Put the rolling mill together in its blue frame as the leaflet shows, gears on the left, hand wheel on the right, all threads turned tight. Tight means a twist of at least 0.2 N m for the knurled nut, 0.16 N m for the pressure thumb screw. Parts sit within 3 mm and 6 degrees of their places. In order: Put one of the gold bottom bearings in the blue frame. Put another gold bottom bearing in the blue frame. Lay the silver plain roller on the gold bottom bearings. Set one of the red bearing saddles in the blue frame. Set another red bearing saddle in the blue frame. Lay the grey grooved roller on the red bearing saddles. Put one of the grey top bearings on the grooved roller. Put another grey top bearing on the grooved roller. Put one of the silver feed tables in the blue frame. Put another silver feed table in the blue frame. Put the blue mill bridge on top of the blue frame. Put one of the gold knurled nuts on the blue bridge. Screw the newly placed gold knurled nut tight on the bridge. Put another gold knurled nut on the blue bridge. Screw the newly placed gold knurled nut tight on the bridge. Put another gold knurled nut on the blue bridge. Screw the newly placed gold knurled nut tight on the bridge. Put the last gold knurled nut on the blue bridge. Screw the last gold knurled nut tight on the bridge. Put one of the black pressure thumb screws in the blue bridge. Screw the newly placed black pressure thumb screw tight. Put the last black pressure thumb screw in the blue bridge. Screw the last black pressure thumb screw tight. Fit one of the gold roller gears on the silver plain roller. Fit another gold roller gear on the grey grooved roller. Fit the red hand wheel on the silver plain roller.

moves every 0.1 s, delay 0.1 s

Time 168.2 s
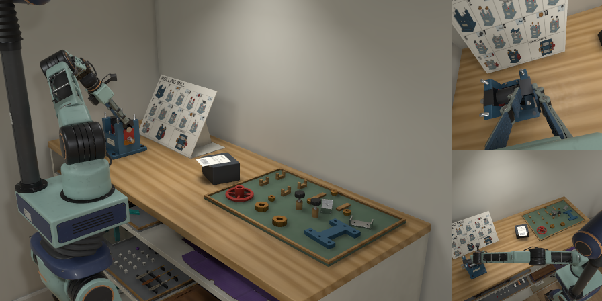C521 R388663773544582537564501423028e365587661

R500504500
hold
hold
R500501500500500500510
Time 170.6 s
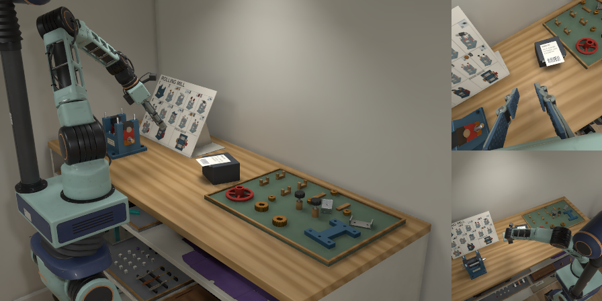C521 R439652721547586521537503407042e378549635

R553508465498508501500
R552508465499508501500
R551508465500508500500
R552508464499508500500
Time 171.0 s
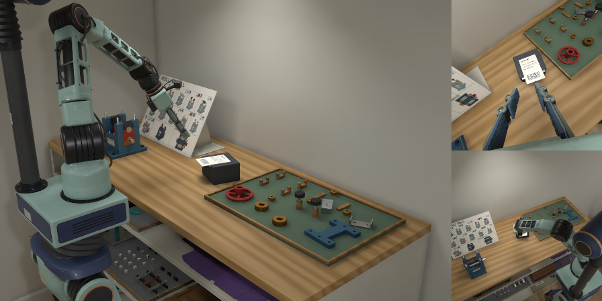C521 R462656705548587514525502403042e387547635

R551508465499507500500
R552508465499508500503
R553508465499508500500
R552508466500507500500
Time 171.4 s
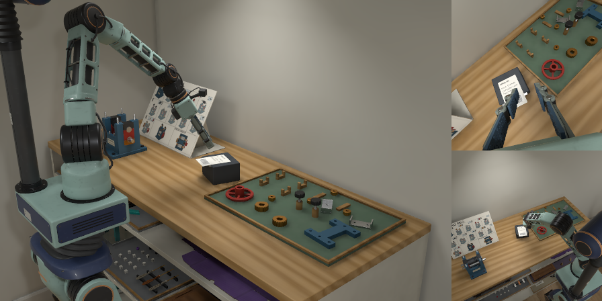C521 R485660690549587507514500401045e399547637

R551508466500507499500
R551508465499508499500
R551508465499508499500
R552509465500508499500
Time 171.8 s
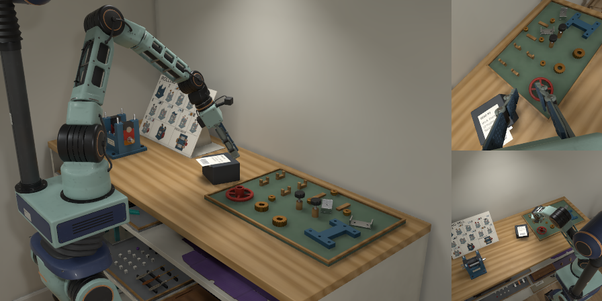C521 R508663675550587501503500400045e413550639

R552508465500508499500
R552508465499507499500
R552508465499507499500
R552508465500508498500
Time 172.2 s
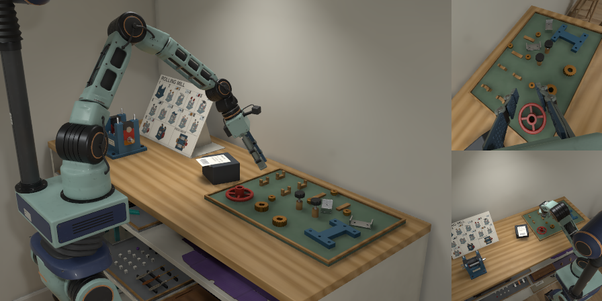C521 R531667659550586494491498400045e429556639

R552508465500508498500
R552509466500507498503
R552508465500507498500
R552508465500507497500
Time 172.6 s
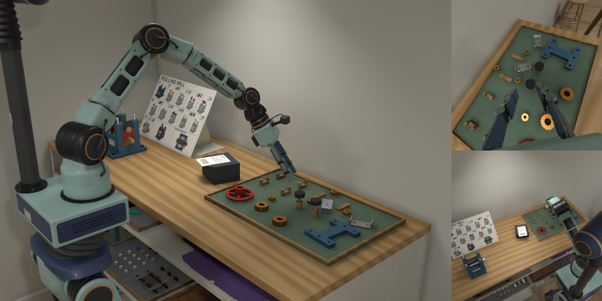C521 R551670646551585488480498402048e442562638

R552508465500507497500
R552508466500507497500
R551508467500507497500
R547508469500506497500
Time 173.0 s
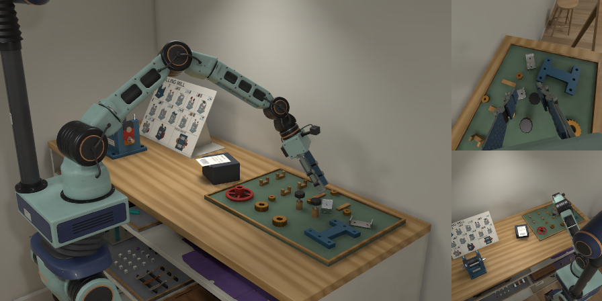C521 R577674629552584482468499405048e463578632

R540507474500505497500
R531504480500504498500
R522502487500503498500
R515502492500502498500
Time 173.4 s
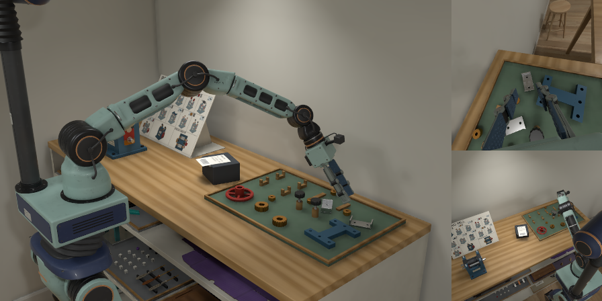C521 R591676619552583478462500408048e473589626

R508501495
R504500498
R502500499
hold
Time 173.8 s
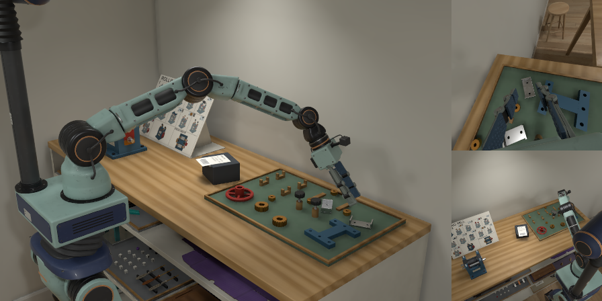C521 R594677618553582477461500408048e474592624

hold
hold
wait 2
R505506498
R510514496500501500500
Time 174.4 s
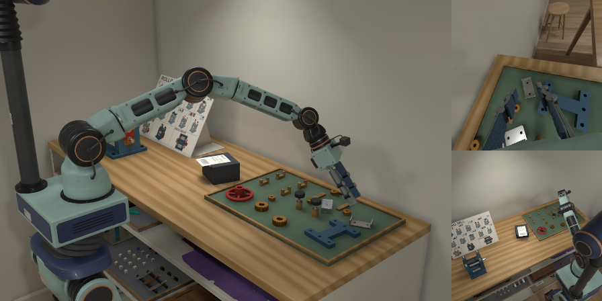C521 R594677618553582478461500408048e475593624

R516524493
R520529492
R520529492501500500500
R517525493
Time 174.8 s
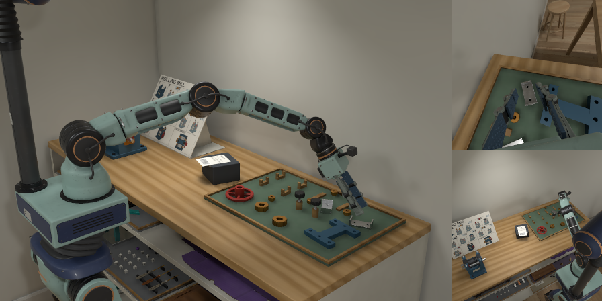C521 R601688614552582477460499408048e482610618

R513518495
R509513497
R504507499
hold
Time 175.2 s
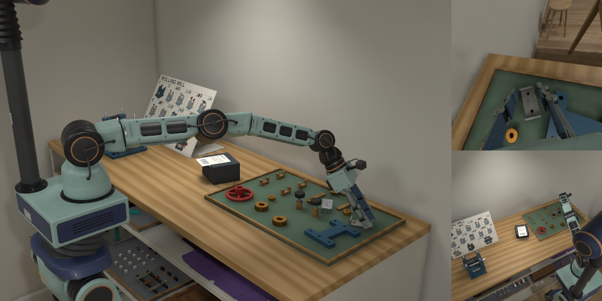C521 R606695612552582477460500408048e485622612

hold
R501500500500500500475
hold
R500501499
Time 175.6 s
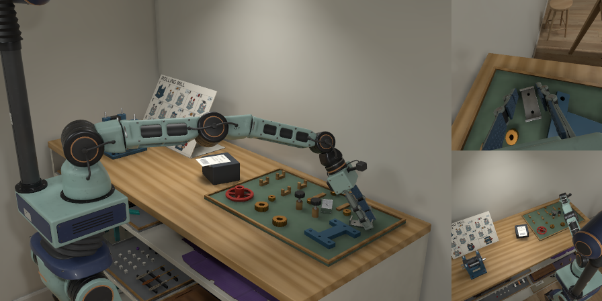C521 R606695613552582477460500408043e485623611

hold
hold
hold
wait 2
R498494499
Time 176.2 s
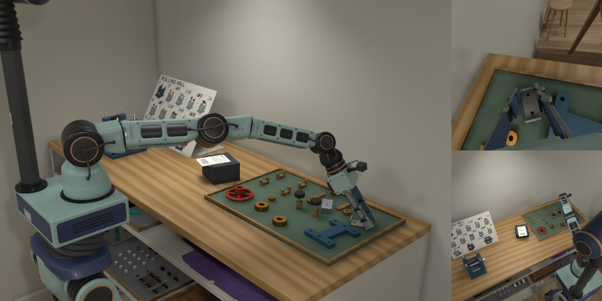C521 R606695612552582477460500408034e485622611

R494487498
R488475498
R482466498
R478459497
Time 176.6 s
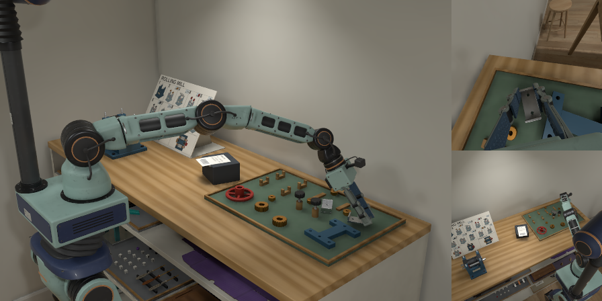C521 R603688612553582478460501408034e481604618

R477459497
R480464497
R485473497
R490482498
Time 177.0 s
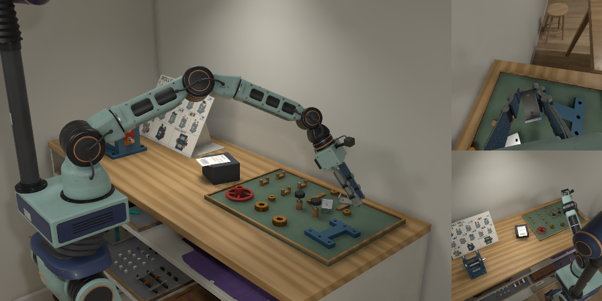C521 R594672611553582478460501408034e473585621

R494489499
R497494499
hold
hold
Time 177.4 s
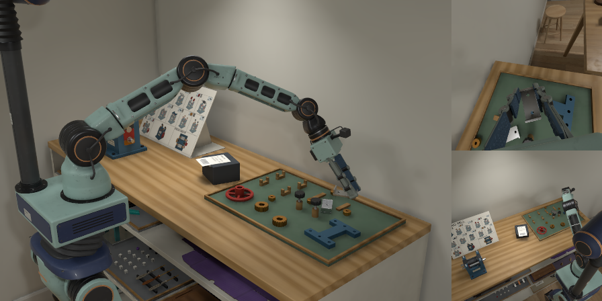C521 R591667610552582477460500408034e472582621

hold
B500501500
B500505500
B500509500
B500514500
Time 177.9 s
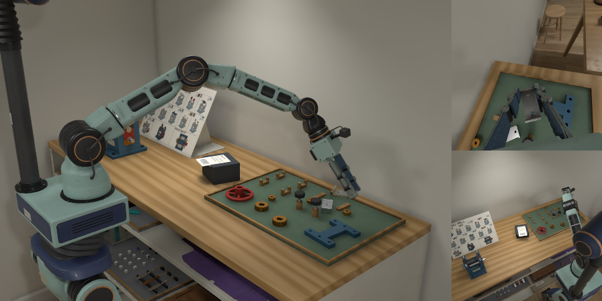C521 R591668611552582478460500408034e471582622

B500518500
B500523500
B500526500
B500529500
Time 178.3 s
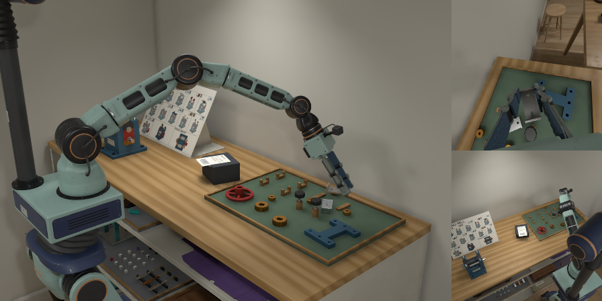C521 R585668618552582478460500408034e465582630

B500532500
B500534500
B500536500
B501537499
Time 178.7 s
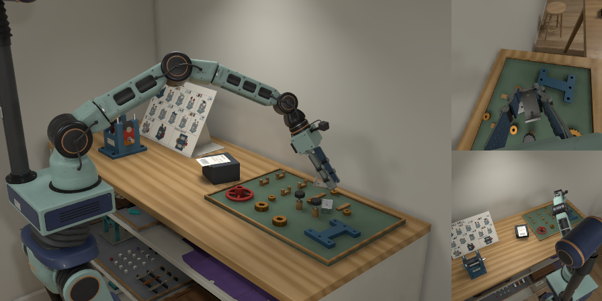C521 R576668629552582477460500408034e455582641

B501537499
B500536500
B500535500
B500534500
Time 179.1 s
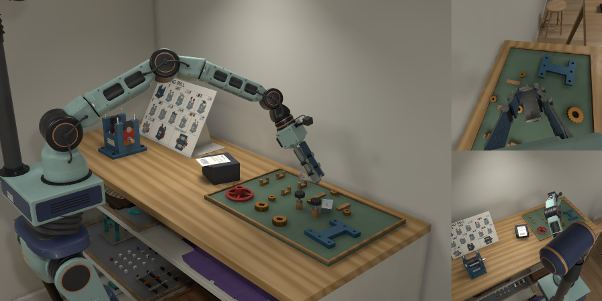C521 R566668641552582477460500408034e445583654

B500532500
B500529500
B500525500
B500522500
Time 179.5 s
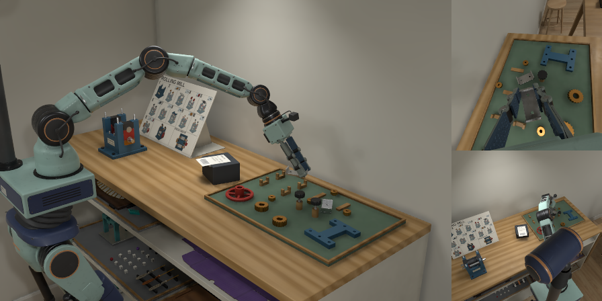C521 R558667651552582477460500408034e439583662

B500518500
B500514500
B500509500
B500504500
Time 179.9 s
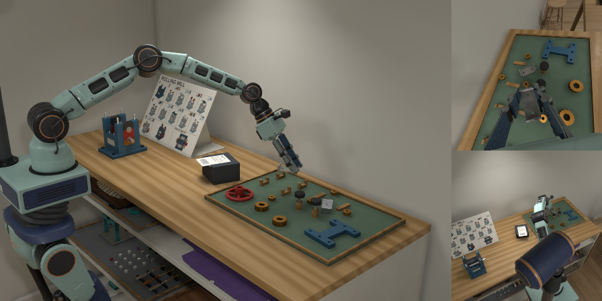C521 R553668658552582477460500408034e433583669

hold
hold
hold
hold
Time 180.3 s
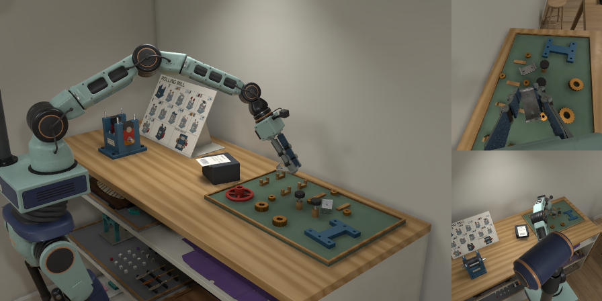C521 R553668658552582477460500408034e433583669

R493500505
R485500512
R472500523500501500500
R462501532500502500500
